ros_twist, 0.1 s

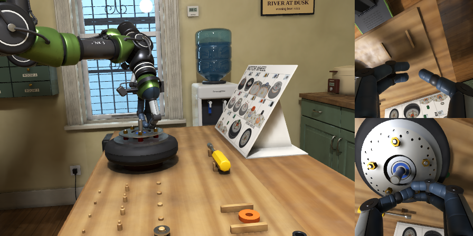R 471 19 105, 0 1 -100, -35 94 1, 0, tips 0 -7 127, 12 4 128, -12 5 129. L 444 359 169, 0 0 -100, 49 87 0, 16, tips 0 17 129, 12 -16 131, -12 -16 131. Base. Camera 487 -800 284, 7 98 -18, 100 -8 -4

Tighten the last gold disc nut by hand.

right_twist: {linear: {x: -0.002, y: 0.004, z: 0.004}, angular: {x: -0.01, y: 0.04, z: -0.23}}
right_gripper: {position: 0.000}
right_thumb: {thumb_x: 0.000, thumb_y: 0.000, thumb_z: 0.000}
right_index: {index_x: 0.000, index_y: 0.000, index_z: 0.000}
right_middle: {middle_x: 0.000, middle_y: 0.000, middle_z: 0.000}
left_twist: {linear: {x: 0.000, y: 0.000, z: 0.000}, angular: {x: 0.00, y: 0.00, z: 0.00}}
left_gripper: {position: 0.016}
left_thumb: {thumb_x: 0.000, thumb_y: 0.000, thumb_z: 0.000}
left_index: {index_x: 0.000, index_y: 0.000, index_z: 0.000}
left_middle: {middle_x: 0.000, middle_y: 0.000, middle_z: 0.000}
cmd_vel: {linear: {x: 0.000, y: 0.000}, angular: {z: 0.00}}
